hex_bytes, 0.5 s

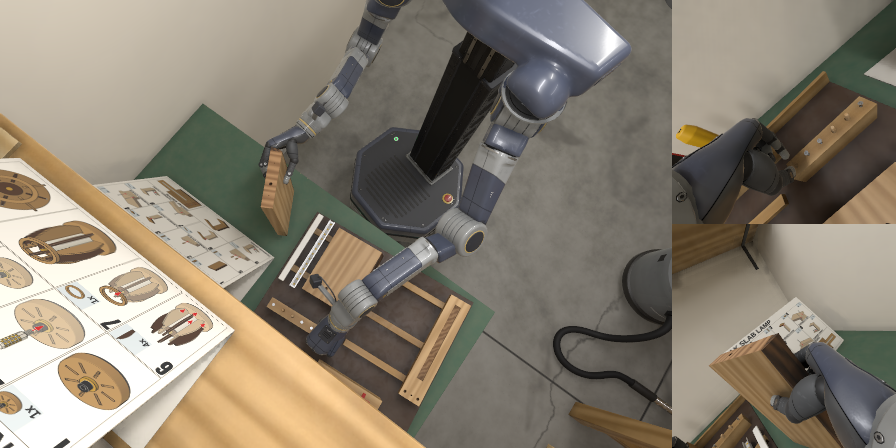R -149 1035 373, -12 32 -94, -99 -7 10, 22, tips 15 26 124, 21 63 126, 4 63 125, -13 62 123, -28 60 109. L -40 1166 -11, 0 100 0, 66 0 76, 4, tips 15 -33 124, 16 -61 125, 6 -43 73, -10 -41 65, -21 -39 59. Base. Camera 2103, 0 97 24, 100 0 0

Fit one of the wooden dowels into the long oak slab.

800800800800800800EE28008008008008008008008008008008008008008008008078028B9800800800FA77FF8028058048048068028037F18018007F58018007EB800800800
